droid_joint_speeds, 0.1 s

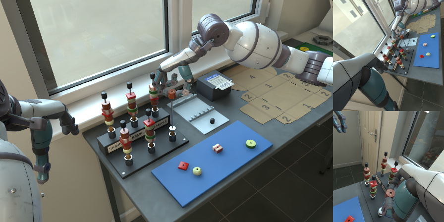R joints 86 39 -47 109 69 -75 33, 729 -45 1010, -16 29 -94, 88 47 0, 9, tips 24 36 133, 27 76 135, 9 56 79. L joints 95 67 -43 99 102 -83 -27, 693 384 1117, 0 0 -100, -54 84 0, 119, tips 22 14 152, 30 -130 154, 6 -130 154. Torso joints 415. Base. Camera 207 548 1576, 53 -57 -62, -75 -66 -3

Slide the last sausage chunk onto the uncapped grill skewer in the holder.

[-0.02, -0.03, -0.02, 0.00, -0.04, 0.02, 0.01, 1.00, 0.000, 0.000, 0.000, 0.000, 0.000, 0.000, 0.000, 0.000, 0.000, 0.00, 0.00, 0.00, 0.00, 0.00, 0.00, 0.00, 0.00, 0.000, 0.000, 0.000, 0.000, 0.000, 0.000, 0.000, 0.000, 0.000, 0.000, 0.000, 0.000, 0.00]
